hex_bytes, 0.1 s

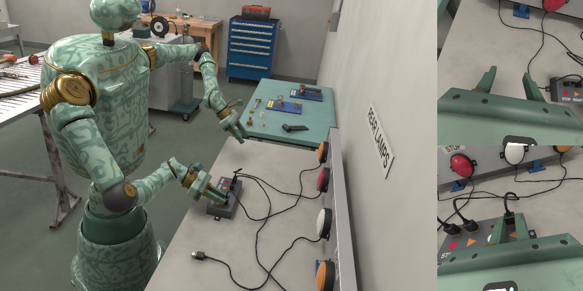R 57 731 911, 89 38 -25, -27 -2 -96, 20. L 147 657 1248, 66 71 -24, -34 1 -94, 56. Base. Camera 792, 3 49 87, 100 -6 0

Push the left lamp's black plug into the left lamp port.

80C7FF7FB800800800B2F8008008008008008007D8800800800
